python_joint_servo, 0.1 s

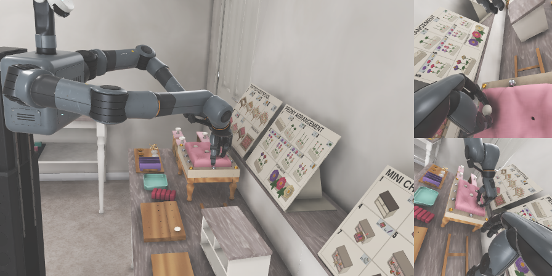R joints 81 39 -74 75 108 -54 -31, 651 12 277, -1 0 -100, 23 97 0, 76, tips 17 1 124, 28 93 125, 6 93 125, -13 40 66. L joints 79 72 -103 97 70 -23 21, 659 282 192, 8 14 -99, -84 55 1, 10, tips 17 -27 123, 25 -61 125, 6 -45 63, -14 -43 56. Torso joints 744. Base. Camera 677 -1238 759, -5 95 -32, 99 8 8
right.servo_j([1.409, 0.681, -1.289, 1.316, 1.877, -0.938, -0.548])
right.gripper.move(0.076)
right.move_thumb(0.017, 0.001, 0.124)
right.move_index(0.028, 0.093, 0.125)
right.move_middle(0.006, 0.093, 0.125)
right.move_ring(-0.013, 0.040, 0.066)
left.servo_j([1.371, 1.264, -1.794, 1.689, 1.220, -0.409, 0.367])
left.gripper.move(0.010)
left.move_thumb(0.017, -0.027, 0.123)
left.move_index(0.025, -0.061, 0.125)
left.move_middle(0.006, -0.045, 0.063)
left.move_ring(-0.014, -0.043, 0.056)
torso.move(0.744)
base.move(0.000, 0.000, 0.000)

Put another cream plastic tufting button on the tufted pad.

right.servo_j([1.410, 0.679, -1.289, 1.313, 1.878, -0.938, -0.550])
right.move_thumb(0.018, 0.001, 0.124)
left.servo_j([1.372, 1.264, -1.794, 1.687, 1.226, -0.410, 0.363])
left.gripper.move(0.013)
left.move_thumb(0.017, -0.025, 0.123)
left.move_index(0.025, -0.065, 0.125)
left.move_ring(-0.013, -0.043, 0.056)
